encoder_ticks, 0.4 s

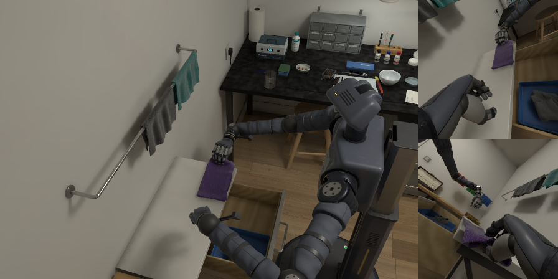R joints 46 25 -43 41 140 -85 -106, 584 -121 143, 2 82 -57, 1 57 82, 11, tips 15 36 123, 20 60 124, 4 63 125, -13 59 122, -27 61 110. L joints 61 76 -61 104 106 -56 -34, 505 312 256, 6 -7 -100, -58 81 -9, 26, tips 15 -27 124, 21 -67 125, 4 -67 125, -13 -68 122, -28 -70 110. Torso joints 634. Base. Camera 160 1063 1458, 28 -68 -68, -94 -33 -6
2567,2331,1562,2512,3645,1085,840,11,15,36,123,20,60,124,4,63,125,-13,59,122,-27,61,110,2745,2912,1352,3237,3251,1416,1660,26,15,-27,124,21,-67,125,4,-67,125,-13,-68,122,-28,-70,110,634,0,0,2048

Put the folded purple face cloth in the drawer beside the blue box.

2567,2336,1564,2516,3646,1083,844,5,15,40,122,20,57,124,4,61,125,-13,58,122,-28,60,110,2746,2911,1353,3237,3250,1415,1662,26,15,-27,124,21,-67,125,4,-67,125,-13,-68,122,-28,-70,110,634,0,0,2048
